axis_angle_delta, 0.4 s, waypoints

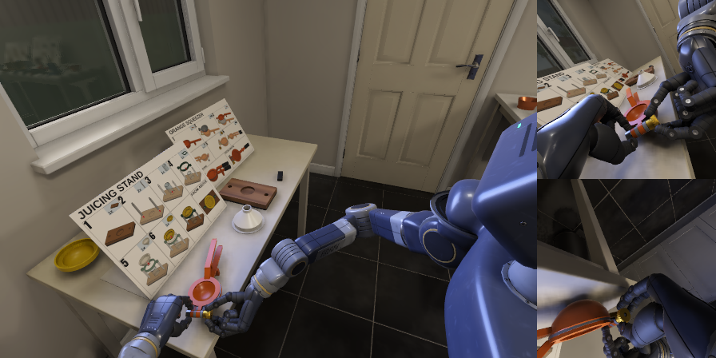R 488 99 41, 79 59 -13, -48 47 -74, 14, tips 9 29 123, 25 57 126, 4 59 125, -10 41 57, -22 41 52. L 535 132 46, 16 -49 -86, -48 72 -50, 4, tips 17 -33 124, 17 -59 125, 7 -45 62, -10 -43 56, -22 -42 51. Base. Camera 162 287 671, 49 -66 -57, -81 -58 -3

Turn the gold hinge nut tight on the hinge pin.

right position: 0.0 0.0 0.0; rotation: 0.85 0.52 0.01 5.6; gripper: 0.0; thumb: 1.2 3.0 -1.2; index: -0.5 -1.6 -0.8; middle: 0.0 -1.5 -0.8; ring: -0.1 0.2 -0.1; little: 0.0 0.0 0.0
left position: 0.0 0.0 0.0; rotation: 0.73 0.31 0.60 0.1; gripper: 0.0; thumb: 0.5 -2.9 -1.3; index: 0.4 2.8 -1.3; middle: 0.0 0.1 0.1; ring: 0.0 0.0 0.0; little: 0.0 0.0 0.0
base: 0.0 0.0 0.0
